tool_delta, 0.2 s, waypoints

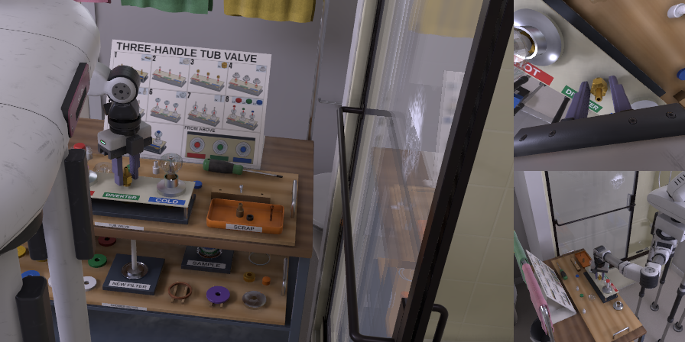R -242 770 1215, -1 100 0, 69 1 72, 31. Base. Camera 1700, 3 52 85, 100 -7 0

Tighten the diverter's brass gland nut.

R500500500500500500485 B500500500
